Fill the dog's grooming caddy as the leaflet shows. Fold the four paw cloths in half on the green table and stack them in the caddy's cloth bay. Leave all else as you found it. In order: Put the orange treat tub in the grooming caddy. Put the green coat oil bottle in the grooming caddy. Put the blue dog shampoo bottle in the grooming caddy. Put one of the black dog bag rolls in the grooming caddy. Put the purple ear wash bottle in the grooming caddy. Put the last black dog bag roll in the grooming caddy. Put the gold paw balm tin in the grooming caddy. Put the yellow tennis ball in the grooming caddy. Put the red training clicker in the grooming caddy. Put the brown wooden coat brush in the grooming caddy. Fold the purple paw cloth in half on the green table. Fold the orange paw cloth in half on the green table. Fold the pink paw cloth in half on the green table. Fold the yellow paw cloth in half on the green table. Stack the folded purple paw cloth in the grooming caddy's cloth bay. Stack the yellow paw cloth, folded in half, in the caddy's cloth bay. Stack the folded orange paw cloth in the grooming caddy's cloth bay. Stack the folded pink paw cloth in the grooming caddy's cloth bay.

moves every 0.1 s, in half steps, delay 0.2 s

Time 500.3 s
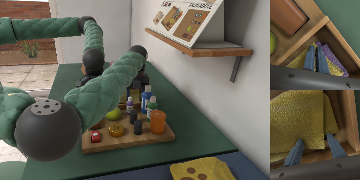C526 R506608439500600500599500512054e460557322 L463610425499600500424500565005e428538545

hold
R501500502500500500490
hold
R502498503500500500494
R504500502
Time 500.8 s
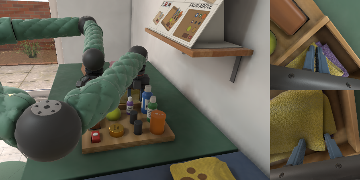C526 R506608439500600500599501512044e460557322 L463610425499600500424500565005e428538545

R503500501501500497495
R501498502 L496502500
R501498502500500500494
R504500502500500500500
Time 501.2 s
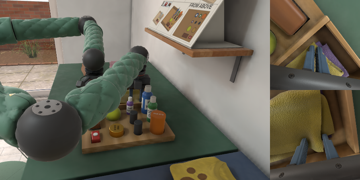C526 R507608440500600500599500511034e460557322 L463610425499600500424500565005e428538545

R503500501499500498495
R503498501
R501500502502500499494
R501500502
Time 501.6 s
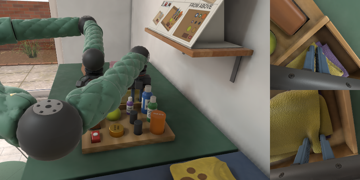C526 R507608440500600500599500511024e461557323 L463609425500600500424500565005e428538545

R501500502499500498495
R503498501499500498500
R503500501500500500495
R503500501
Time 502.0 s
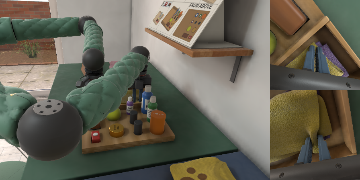C526 R508608440500600500599500511015e461557323 L463609425500600500424500565005e428538545

R501500502499500498493
R501498502
R501498502
R501500502
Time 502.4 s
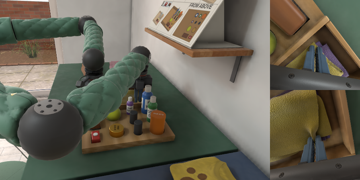C526 R509609440500600500599500512005e461557323 L463609425500600500424500565005e428538545

hold
R498500501500500500490
hold
hold
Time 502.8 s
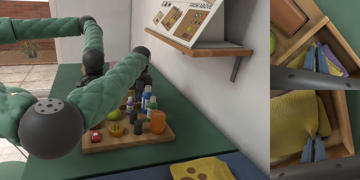C526 R509609440500600500599501512004e461557324 L463609425500600500424500565005e428538545

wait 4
R499494503
R499488503
R497482507501496497500
R496482509502492496500
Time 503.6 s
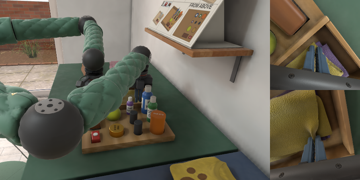C526 R509608440499600500599501512004e461557324 L463609425500600500424500565005e428538545

R496482512502488499500
R495486515500484500500
R495492515500484500500
R496496512500484500500
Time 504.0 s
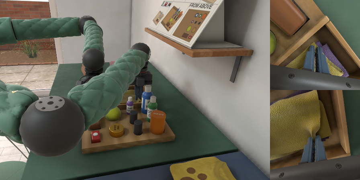C526 R509605442500600501598500518004e461556324 L463609425500600500424500565005e428538545

R497496507500488500500
R498496504500492500516
R504498502
R512498504500500500536
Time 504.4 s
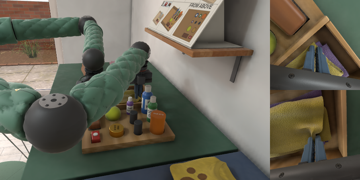C526 R509605444500600500596500528004e462555326 L463609425500600500424500565005e428538545

R518496505
R519492507499500498506
R513488506
R508486505
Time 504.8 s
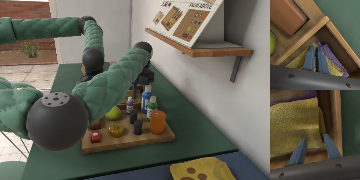C526 R512604445500600500596500528046e463555328 L463609425500600500424500565005e428538545

R502484503
R498482501
R498486501
R498492501
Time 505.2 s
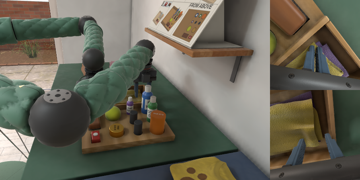C526 R514602445501600500596499528046e463554329 L463609425500600500424500565005e428538545

hold
L498504501
R497496502 L498502501
L496498500
R495494503 L496492500499500498511
R492490503 L497490502
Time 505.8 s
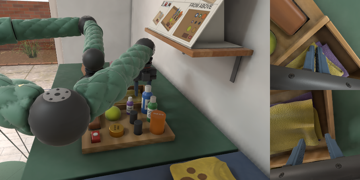C526 R514601445501600500596499528046e463554329 L463609425499600500424500565005e428538545

R489488505 L495490503500500500519
R485486507 L493488504
R484484508 L493486504
R483480506 L495480503
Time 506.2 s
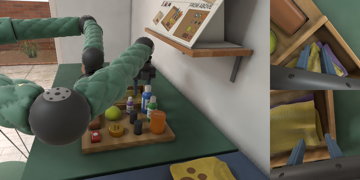C526 R512600446501600500596499528046e463553329 L462608425500600500424500565024e428538546

R483482506 L497474502
R484482508 L497464502
R484482508 L497460502
R485484507 L495458503500504500500e499482498
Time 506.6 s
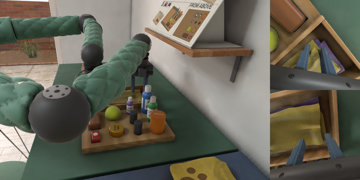C526 R509597447501600500596499528046e463552329 L462603426500600500424500565024e427535546

R487486506 L493462504500508500500
R490490504 L493470507499512498500
R495494503 L491482508500512500500
R497496502 L493490504500508500500
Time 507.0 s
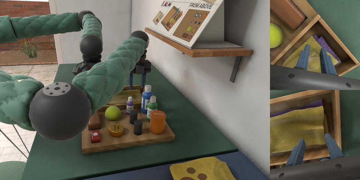C526 R507594448501600500596499528046e463551330 L461596427500600500427500569024e426530547

hold
hold
L497498502
R497496502
R496496505 L495496508500502500500
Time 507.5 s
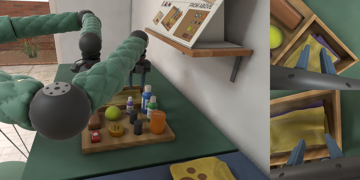C526 R507594448501600500596499528046e463551330 L461595427500600500430500571024e426530548

R495496508 L495496515500506500500
R494496513 L492496529500512500500
R491496520 L491496541500516500500
R487496527 L487494558500520500500
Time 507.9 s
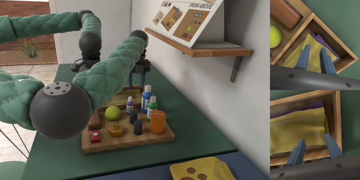C526 R506594449501600500596499528046e464551331 L460595429500600500432500573024e425530551

R484496531 L483494570502526499500
R484496534 L483494577502528499500e461506565
R485496536 L483494577500530500500e458506564
R484496534 L484494576500530500500e457508563
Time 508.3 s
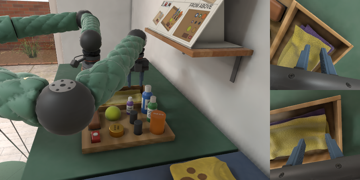C526 R504594455501600500596499528046e465551336 L458594442500600500445500583024e418531563

R484496534 L483496575500528500500
R485496533 L482496573500528500500
R485496533 L483498575500528500503
R484496534 L485498573500528500500
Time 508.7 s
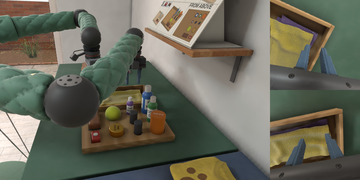C526 R502594462501600500596499528046e467551341 L455594457501600500463500593024e408532576

R484496534 L484498572501528502500e452512552
R484496534 L486498571499528503500e452508547
R482496535e507504541 L486500571498528501500
R482498535e506502539 L486502571498528501500
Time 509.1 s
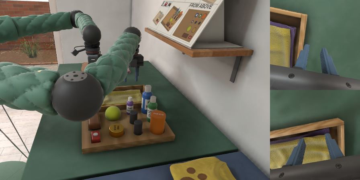C526 R499594469501600500596499528046e468551348 L452594473500600499484501599027e397533588

R480498536e506500539 L485502569498528501505
R479498537501500502500e505508542 L483502567498528501500
R479498537e504512540 L483504570498528501500
R477498538 L486498571500528500500
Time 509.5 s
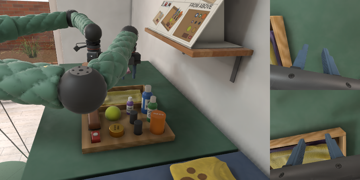C526 R496593476501600500596499528046e469550352 L450594486499600498502502600032e388534596

R476500537 L486502568500528500504
R474500538 L486504568498530501500
R472498539501500502500 L485502569499530503500
R470500538499500503500 L485502566499528503500
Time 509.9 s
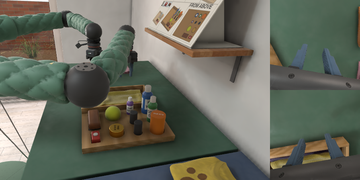C526 R491594485500600500596500528046e470550362 L447596503498600497525503597036e373537607

R470502538499500503503 L487500565498528501504
R468502539 L486502568498528501500
R465502541 L485502569500528500500
R462502541499500503500 L485502569500528500500
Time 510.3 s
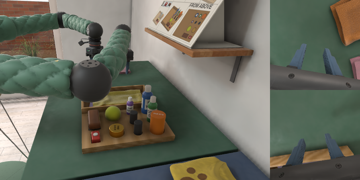C526 R485595494498600500596502528049e471551370 L445597518496600496545505589040e361540614

R461504539 L485502566498528501504e452506518
R462504538499502503500 L485502566498528501500
R464502540 L485500566498528501500
R462502541499500503500 L486500568500528500500
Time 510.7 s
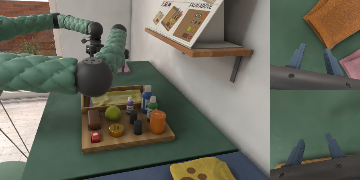C526 R479596502497600499596503528049e471552377 L442598531495600496560506580044e352541618

R460504542499500503503 L486502568500528500504
R462504541 L485502566498528501500
R462504541499500503500 L485500569498528501500e459504510
R459504540e491508553 L485500569498528501500e462502507
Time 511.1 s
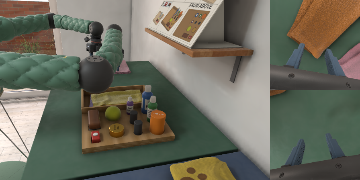C526 R470597512495600499596505527052e470553388 L440599547494600496577508564048e338543622

R461502539499500503500e490502551 L486500568500528500504e464506506
R460498542501502502500 L485500569500528500500e468504506
R462508541500502504500 L483506567501528502500e468506506
R462504541 L486504568499528503500
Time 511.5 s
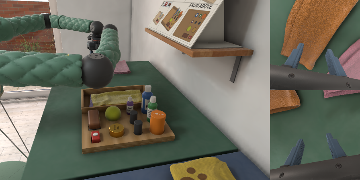C526 R462598521493600498596507527052e468554397 L437600562492600496588509546052e328543624

R462504541 L486508568498526501500
R462502541501500502500 L487518562500518500500
R462506538499500503500 L487528551500510500503
R466512536 L491528539
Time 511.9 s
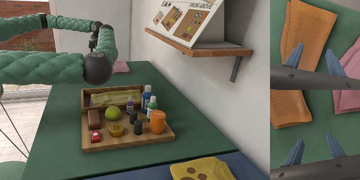C526 R455600531491600498596509526052e466555407 L434602577490599496595510529052e321544625

R471516533 L494522525502502499500
R475522528 L497514514
R479522523 L498506508
R483522518 L498502504
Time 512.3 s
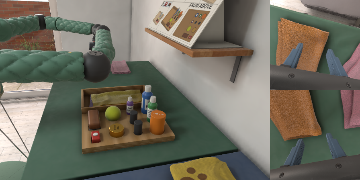C526 R449603538490599497596510526052e465557413 L433608584490599497596510525055e318546625

R487516513
R488510507
R493506504
hold
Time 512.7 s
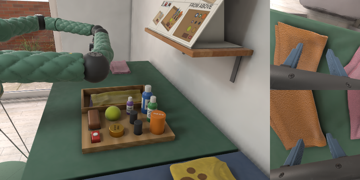C526 R446608542490599497596510526052e463559417 L433609586490599497596510525055e318546626

hold
hold
hold
hold
R500496496 L501496494
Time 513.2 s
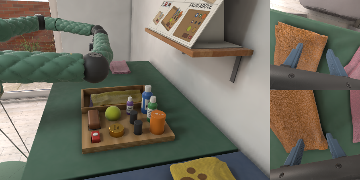C526 R445609543490599498596510526052e463560418 L433609586490599497596510525055e318546626

R498496494 L500494493
hold
hold
hold
R499504498 L499504498
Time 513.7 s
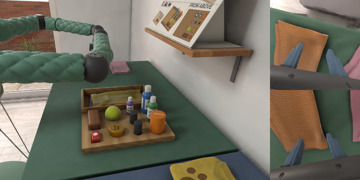C526 R445609543490599498596510526052e463560418 L433609585490599497596510525055e318546626

R499510498 L499510498
R501512497 L499514498
R501510497 L499512498
R501508497 L499508498
R499504498 L498502497
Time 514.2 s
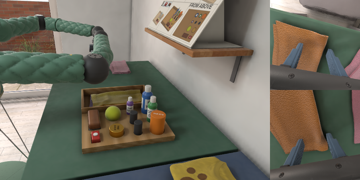C526 R445611543490599498596510526052e463561418 L433612585490599497596510525055e318547626

L498498497
hold
hold
R499498498 L499498498
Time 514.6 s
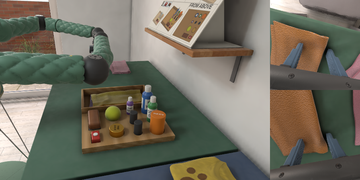C526 R445613543490599498596510526052e463562418 L433613585490599497596510525055e318547626

R499500498 L499500498
R498502497 L499502498
R498502497
R499502498 L498500497
R497504499 L498500497
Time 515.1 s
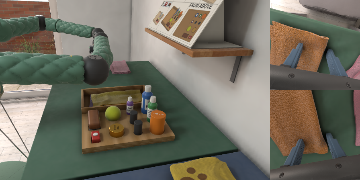C526 R445613543490599498596510526052e463562418 L433613585490599497596510525055e318548625

R496502498500500500497 L498500497500500500495
R495500496 L495500496
R493500497500500500495 L493500497500500500490
R493500497 L493500497
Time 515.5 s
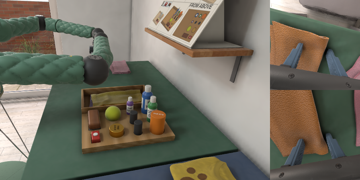C526 R445613543490599497596510526049e462562418 L433614585490599497596510525050e318548625

R493502497500500500495 L493500497500500500496
R492502495 L492500495
R492500495500502500495 L493500497500500500495
R492500495 L492500495
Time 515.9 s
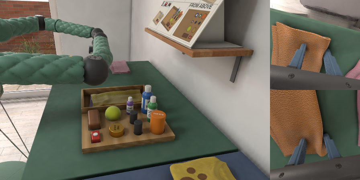C526 R444614542490599497596511526040e462563418 L432614585490599497596511525040e318548626

R493502497502500499496 L492500495502500499495
R491502496 L492500495
R492500495500500500495 L493500497500500500496
R491500496500500500500 L492500495
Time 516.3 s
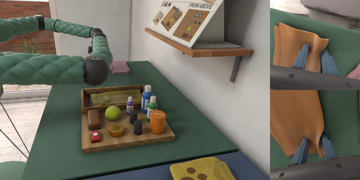C526 R443613542490599498596510526030e463563418 L431613585490599497596510526030e317548626

R493502497500500500496 L492500495500500500496
R491502496 L491500496
R491500496500500500494 L492502495500500500496
R490500495 L492500495
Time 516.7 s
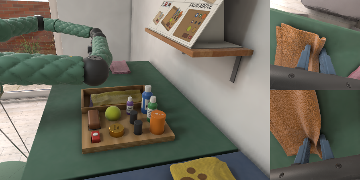C526 R442613542490599498596511526023e463563417 L430613584490599497596511526022e316548626

R492502495500500500495 L492500495502500499495
R492502495 L492500495
R492500495500500500495 L492500495500500500495
R491502496 L491502496
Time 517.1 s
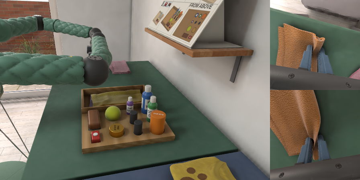C526 R441613542490599498596510526014e463563417 L429613584490599497596510526014e315548626

R492502495500498500494 L491502496500500500494
L493500497
R495502496500500500500
hold
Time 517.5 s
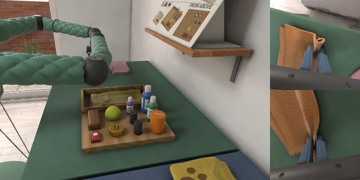C526 R440613541490599498596510526009e463563417 L428613584491600497596510526011e314548626

R495500496 L493502497500500500494
hold
R495502496 L496500498500500500495
L496502498501500502495
L496502498501500502495
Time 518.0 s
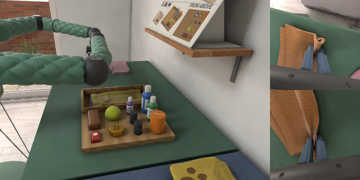C526 R440613541490599498596510526009e463563417 L428613584491600497596510526009e313548626

hold
hold
R495498496 L494496499
R493490497 L494490499
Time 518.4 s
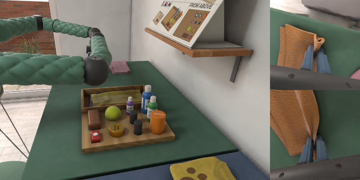C526 R440613541490600498596510526009e463563417 L428613584491600497596510526009e314548626

R493480497 L493480497
R495466496 L493468497
R495452496499500498500 L495452496
R495442496501500497500 L495440496502500499500
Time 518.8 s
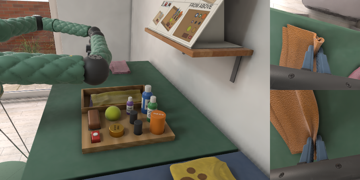C526 R440610541490599498596510526007e463561417 L427610584490599497596510526008e313547626

R495438496501500497500 L495438496502500496500
R497438495501500497500 L496438498502500496500
R496438498501500494500 L496438498502500496500
R496438498 L496436498
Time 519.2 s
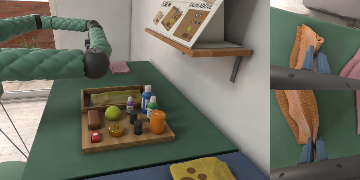C526 R439598541492600498596508526007e463554417 L426598583492600498596508526008e311545626

R493438497501500497500 L495438496501500497500e500486500
R495440496501500497500 L497438495501500494500e506486498
R497436495501500494500 L496438493e504488500
R501434490501498494500 L497436488501498497500e507488500
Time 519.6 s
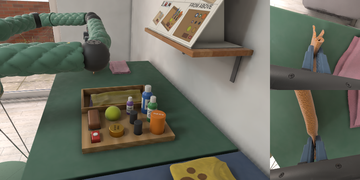C526 R438587541494600498596506526006e463548418 L426587583495600498596506526008e311543626

R512440474501492497500 L501438471502492496500
R527448457501486497500 L506446449502486496500
R542466440502478496500e514454444 L512466426502480496500
R552484429502474496500e517460430 L515484412501474497500
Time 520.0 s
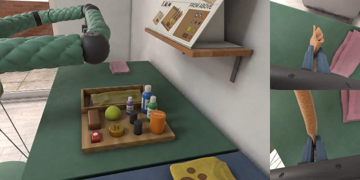C526 R440575538497600499595503530006e464540416 L426575579498600499596503530008e311540626

R553492424501472497500 L517494407501472497500
R553498424500472500500 L517496404499470498500
R551498427500472500500 L517498407500472500500e567488490
R550496430500472500500 L516498405500472500500e574486486
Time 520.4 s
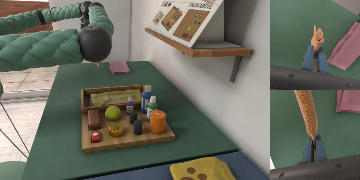C526 R452572521500600500587500549006e468534397 L429572559500600500587500549008e324537624

R550496430500474500500 L517496404500472500500e577488484
R549496431498474501500 L517496404500472500500e578486481
R546496431498472501500 L517496404500474500500
R547496432500472500500 L519496403499474498500
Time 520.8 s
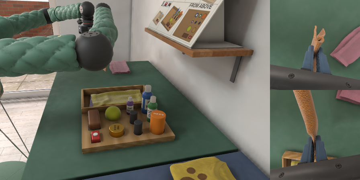C526 R462572507499600500576501565006e470536382 L433572540499600500576500565008e339533621

R546496435500474500500 L520496404497474499500
R545498436499474498500 L520496404498472501500e589484465
R541498438499474498500 L521496406500474500500
R541496438500474500500 L520496404500474500500
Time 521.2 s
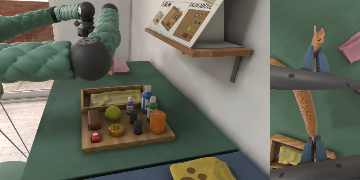C526 R471572495499600499564501577006e470537372 L437572522500600500564501576008e352531616

R541498438500476500500 L520498404500474500500
R541496438500474500500 L523496405499474498500e587488450
R538496440500474500490 L524496407499474498500e583486448
R536496441500476500500 L524496407500474500500e582486446
